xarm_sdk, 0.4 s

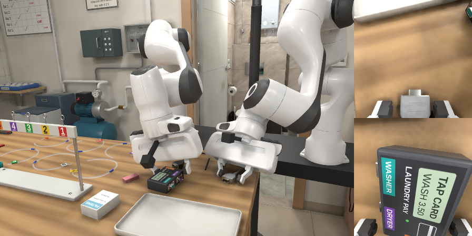R 719 -13 25, -2 24 -97, 8 -97 -24, 80. L 660 136 15, 69 -14 -71, -19 -98 0, 45. Camera 1284 329 348, -84 -47 -26, -48 88 -4
right.set_servo_cartesian([718.9, -13.5, 24.8, -166.3, 0.0, 4.7])
right.set_gripper_position(850)
left.set_servo_cartesian([660.4, 136.3, 15.0, 180.0, -45.1, -11.2])
left.set_gripper_position(476)

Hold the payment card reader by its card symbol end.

right.set_servo_cartesian([719.3, -14.2, 24.3, -165.9, 0.2, 4.8])
right.set_gripper_position(261)
left.set_servo_cartesian([661.0, 136.8, 13.0, 180.0, -45.2, -11.2])
left.set_gripper_position(0)
